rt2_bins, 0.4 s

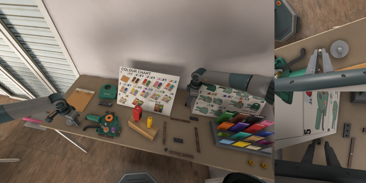R 618 -427 58, -3 -8 -100, -93 36 0, 30. L 504 390 27, 0 0 -100, 44 90 0, 13. Base. Camera 134 -5 763, 65 -4 -76, -6 -100 0

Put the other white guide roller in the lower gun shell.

0 128 128 128 128 128 128 195 128 121 165 128 128 128 255 128 128 128
